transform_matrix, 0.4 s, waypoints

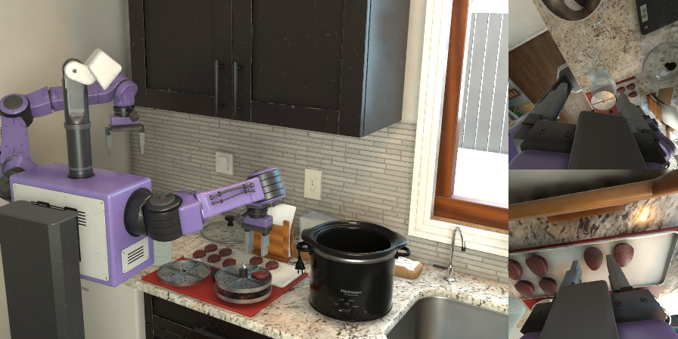R 585 -239 970, 0 0 -100, -7 -100 0, 48. L 480 202 1277, 0 0 -100, 77 -64 0, 94. Base. Camera -1099 -1089 1780, 86 44 -27, 46 -89 1
right matrix: 0.997 -0.075 -0.004 0.585 -0.075 -0.997 0.004 -0.239 -0.004 -0.004 -1.000 0.970; gripper: 0.048
left matrix: 0.643 0.766 -0.001 0.480 0.766 -0.643 0.002 0.202 0.001 -0.003 -1.000 1.277; gripper: 0.094
base: 0.000 0.000 0.000

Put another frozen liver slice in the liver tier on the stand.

right matrix: 0.997 -0.075 0.001 0.585 -0.075 -0.997 -0.004 -0.240 0.001 0.004 -1.000 0.942
left matrix: 0.643 0.766 -0.002 0.481 0.766 -0.643 0.002 0.202 0.001 -0.003 -1.000 1.276
